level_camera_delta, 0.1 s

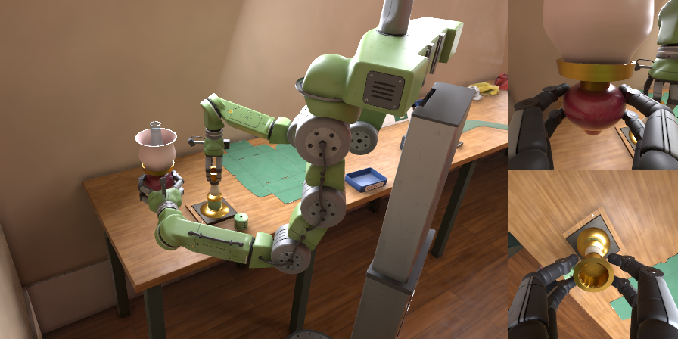R -104 797 1279, 0 100 0, -2 0 100, 42, tips 18 -29 146, 18 29 146, -18 29 146, -18 -29 146. L -256 709 1080, -33 -1 95, 95 0 33, 71, tips 19 45 147, 18 -43 146, -18 -41 147, -18 43 147. Base. Camera 972, 3 52 86, 100 -5 0

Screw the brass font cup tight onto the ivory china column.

R500500500500500500492t500504500i500496500m500495500r500505500 L500499500500500500485t499479497i509535492m511533492r512464491 B500500500
